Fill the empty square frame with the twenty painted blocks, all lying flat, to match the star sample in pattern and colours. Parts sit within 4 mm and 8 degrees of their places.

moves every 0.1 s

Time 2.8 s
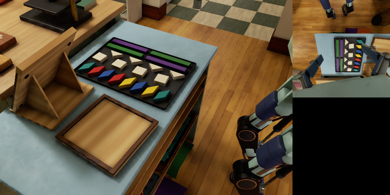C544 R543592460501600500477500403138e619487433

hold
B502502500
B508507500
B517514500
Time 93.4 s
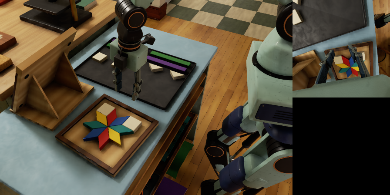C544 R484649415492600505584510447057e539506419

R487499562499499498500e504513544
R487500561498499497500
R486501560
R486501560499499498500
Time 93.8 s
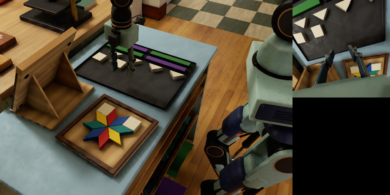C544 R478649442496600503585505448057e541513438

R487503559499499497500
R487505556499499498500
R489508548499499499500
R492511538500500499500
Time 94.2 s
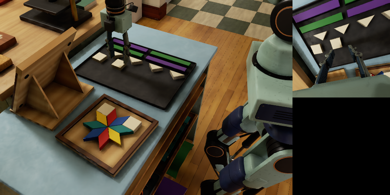C544 R473652465499600500586500449057e541524452

R495513523
R497512510501500500500
R499507503
hold
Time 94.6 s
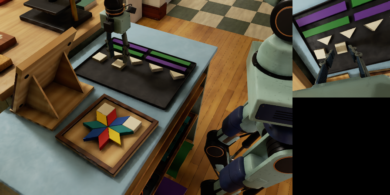C544 R472656470500600500586500449057e539529455

R500501500500500500500
R499500500
hold
R500500499
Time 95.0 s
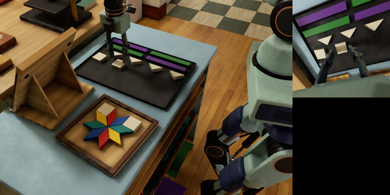C544 R472656470500600500586500449057e539530455

hold
hold
hold
R500503500
R500506500
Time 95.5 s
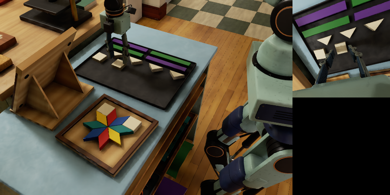C544 R472657470500600500586500449057e539530455

R500509499
R501511499
R501510500
R500507500
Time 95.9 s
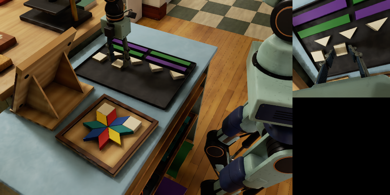C544 R472661470500600500586500449057e537532456

hold
R500502500
R500501501500500500484
hold
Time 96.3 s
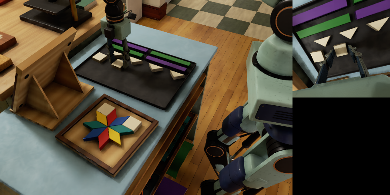C544 R472662470500600500586500449052e537533456

hold
hold
hold
hold
R500493500
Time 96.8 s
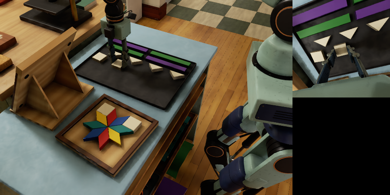C544 R472662470500600500586500449045e537533456

R500485499
R500476492499500499500
R499471483
R497473466499501498500
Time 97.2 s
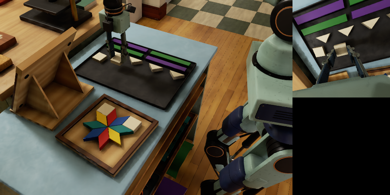C544 R472653466500600499586499449045e539527453

R496481451498501497500
R495490443498501497500
R494496440498501497500
R492499439e486498478
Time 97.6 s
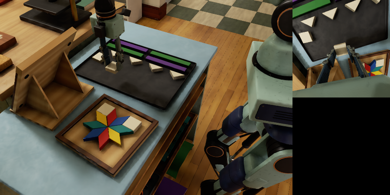C544 R470647446504600497585495447045e535521443

R490500439498501498500
R487500440498501497500
R484500441498500497500
R481500441498500498500
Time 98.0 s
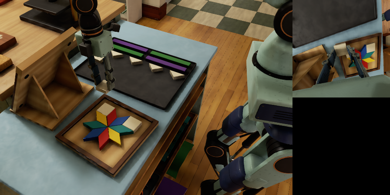C544 R464647416509599495584490447045e527523432

R479500443498501498500
R477501444498501498500
R477503446498501499500
R481507455499501499500
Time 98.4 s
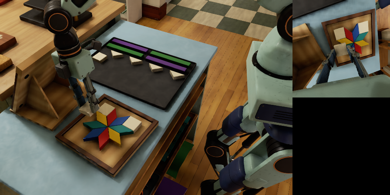C544 R454648391512599493583486446045e518531419

R485510465499501499500
R490512479
R496511491
R499507497
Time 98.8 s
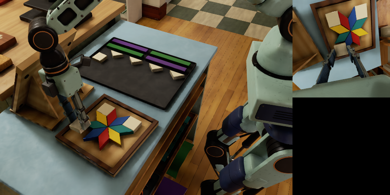C544 R450652381513599492582484445045e512539413

R500503499499500500500
hold
hold
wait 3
R500501500
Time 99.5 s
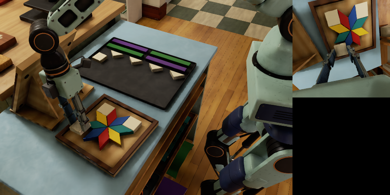C544 R450653381513599491582484445045e512539413

R500503501
R501505501
R500506500
R500506500
